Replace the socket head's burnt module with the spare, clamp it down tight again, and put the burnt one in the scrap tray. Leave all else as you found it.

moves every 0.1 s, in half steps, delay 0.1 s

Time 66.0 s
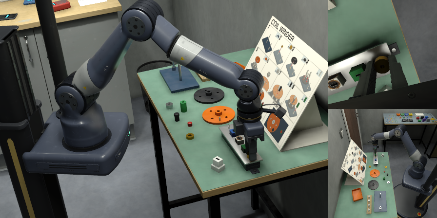C530 R538730568500600500515500401023e472628595

R496496502500464500500
R496496502500434500500
R496496502500408500500
R496496502500396500500
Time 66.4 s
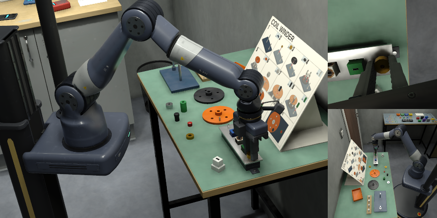C530 R538730568500600500541500409023e471628595

R496496502500392500500
R496496502498392501500
R496496502498390501500
R496496502500390500500
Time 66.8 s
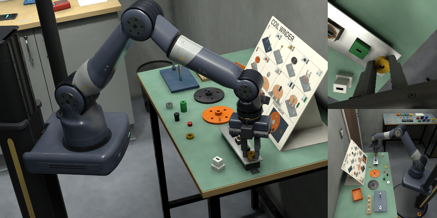C530 R539730568500600500596499473023e471628595

R496496502501390502500
R496496502501390502500
R496496502498390501500
R496498502498392501500
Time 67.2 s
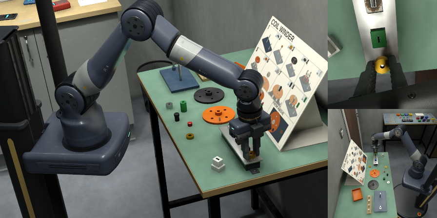C530 R539730568501600500586499551023e471628595

R496498502499394503500
R496498502499392503500
R496498502499392503500
R496498502499390503500
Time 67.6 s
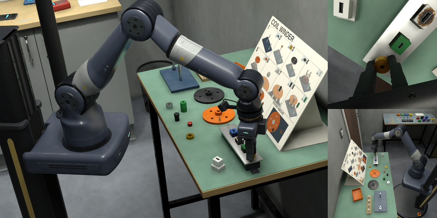C530 R539730568501600500524500597023e471628595

R496498502498390501500
R496498502500390500500
R496498502498390501500
R496498502498392501500
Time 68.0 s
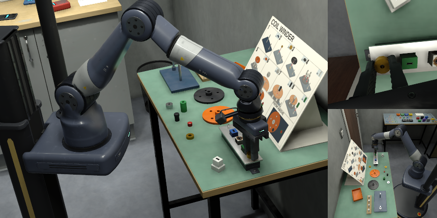C530 R539730568500600501456500590023e471628595

R496498502498390501500
R496498502500392500500
R496498502500390500500
R496498502498392501500
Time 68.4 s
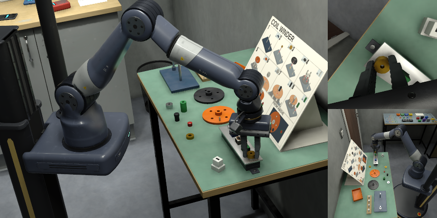C530 R539729568500600500405500531023e471628595

R496498502498392501500
R496498502498390501500
R496498502500396500500
R496498502501420502500
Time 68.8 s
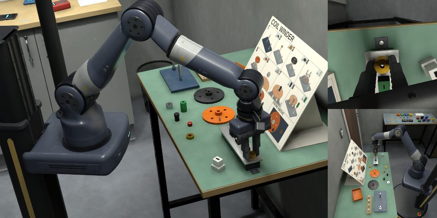C530 R539729568500600500412500453023e471628595

R496498502498448501510
R496498502500472500508
hold
R499498498500512500500
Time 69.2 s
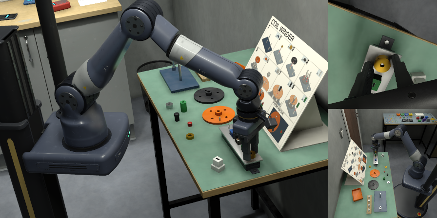C530 R538729568500600500440500420031e471628596

R499500498500534500500
R498498501500564500500
R498498501500592500500
R498498501500604500500
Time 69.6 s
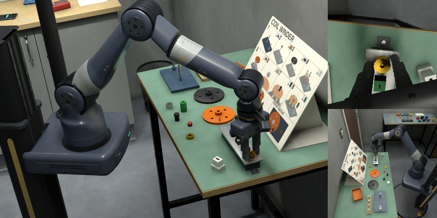C530 R538729568500600500416500446031e471628595

R497500499500606500500
R497498499500608500500
R497498499500606500500
R498498501500608500500
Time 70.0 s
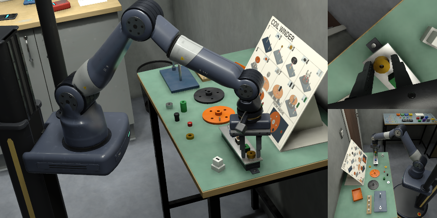C530 R538729568500600500402500522031e472628595

R498498501500608500500
R498498501499606498500
R498500501501606497500
R498498501502606499500
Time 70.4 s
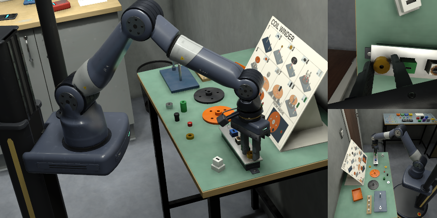C530 R538729568500600500440500580031e471628595

R499498498500608500500
R499498498500610500500
R498500501500606500500
R498498501500606500500
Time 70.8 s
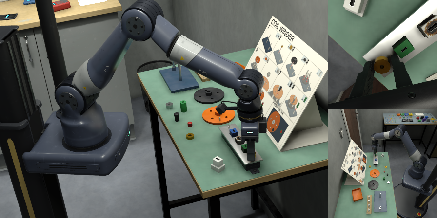C530 R539729568500600500516500599031e471628595

R498498501499606498500
R497498499501608497500
R497498499502606499500
R497498499500606500500
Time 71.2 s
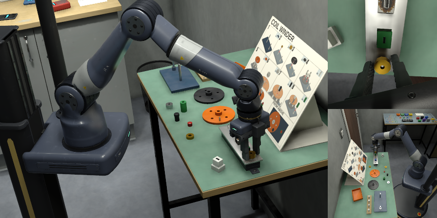C530 R538729568500600500587500549031e471628595

R498500501500606500500
R498498501499606498500
R498498501499608498500
R498498501502608499500
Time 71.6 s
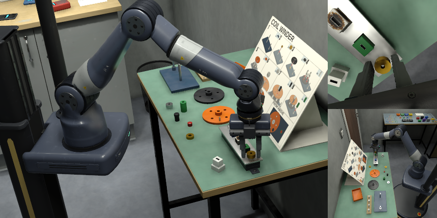C530 R538729568500600499596500472031e471628596

R497500499502606499500
R497498499500608500500
R498498501500600500500
R498498501500576500500
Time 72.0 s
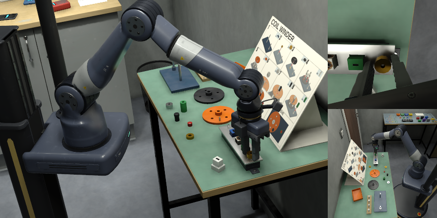C530 R538729568500600500547500412031e471628595

R497498499500552500469
R498498501499528498500
R498498501499510498500
R498498501500502500500
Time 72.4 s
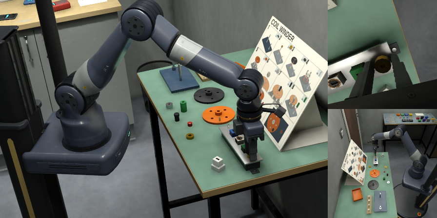C530 R538729568500600500515500401031e471628596

hold
hold
hold
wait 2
R498498501500484500500
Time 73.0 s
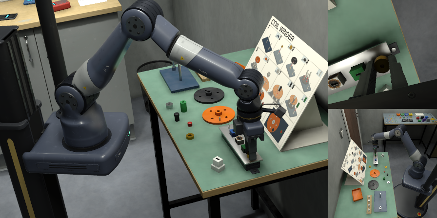C530 R538729568500600500515500401023e471628595

R498498501500464500500
R498498501500434500500
R498498501500406500500
R498498501500394500500
